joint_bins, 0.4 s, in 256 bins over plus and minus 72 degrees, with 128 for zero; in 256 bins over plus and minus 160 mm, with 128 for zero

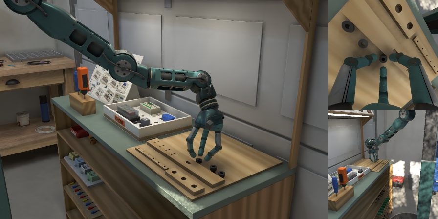R joints 25 45 38 -37 -71 -129, 510 -288 888, -27 0 -96, -29 96 8, 34, tips 0 -25 153, 22 13 153, -22 13 153. Torso joints 763. Base. Camera -148 -1057 1389, 52 79 -32, 83 -56 -1

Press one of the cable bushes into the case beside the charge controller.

128 128 123 127 132 131 30 128 134 128 123 125 127 133 125 127 128 128 128 128
